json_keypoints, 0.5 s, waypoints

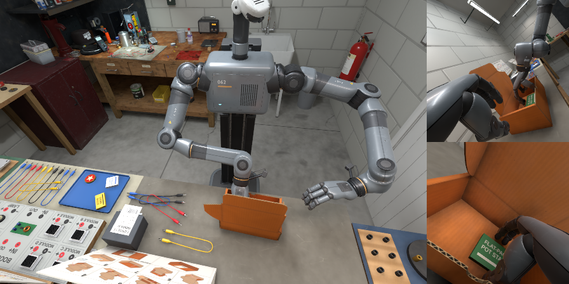R 497 49 19, -1 0 -100, 100 -9 -1, 68, tips 17 4 124, 27 89 125, 6 88 124, -13 42 60. L 488 293 146, 18 -57 -81, -25 76 -59, 35, tips 17 -21 123, 26 -72 124, 6 -73 124, -15 -73 121. Base. Camera 907 23 831, -70 -13 -70, -14 99 -4
{"right": {"points": [497.4, 48.6, 139.2, 453.1, 53.0, 19.4, 540.4, 44.7, 18.9], "thumb": [17.0, 4.0, 123.8], "index": [27.4, 88.6, 124.8], "middle": [5.6, 87.9, 124.5], "ring": [-13.4, 41.9, 60.3]}, "left": {"points": [466.8, 360.7, 243.1, 480.8, 314.0, 130.0, 494.9, 271.8, 162.7], "thumb": [17.1, -20.8, 123.0], "index": [25.8, -72.2, 124.4], "middle": [5.6, -72.9, 124.4], "ring": [-14.9, -73.1, 121.2]}, "base": [0.0, 0.0, 0.000]}

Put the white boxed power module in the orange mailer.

{"right": {"points": [497.6, 49.0, 181.2, 452.9, 53.3, 61.5, 541.1, 45.0, 61.0], "thumb": [17.0, 4.2, 123.8], "index": [27.6, 89.7, 124.7], "middle": [5.6, 89.1, 124.4], "ring": [-13.4, 41.0, 65.3]}, "left": {"points": [466.8, 360.6, 243.1, 480.8, 313.8, 130.1, 494.8, 271.7, 162.7], "thumb": [17.1, -20.6, 123.0], "index": [25.8, -71.8, 124.4], "middle": [5.6, -73.0, 124.5], "ring": [-15.3, -73.8, 121.2]}}
